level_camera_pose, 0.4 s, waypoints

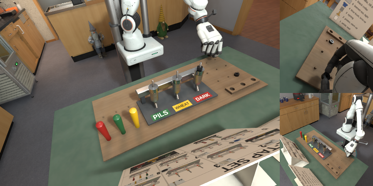R 360 482 748, 1 100 -2, 34 -3 -94, 7, tips 24 46 154, 26 85 156, 9 64 89, -14 60 80, -31 60 73. Base. Camera 518, -10 70 71, 99 14 0
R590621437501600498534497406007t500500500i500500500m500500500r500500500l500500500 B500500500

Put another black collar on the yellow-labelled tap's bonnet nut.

R568601411501600498534498406000t501505498i500496497l501500500
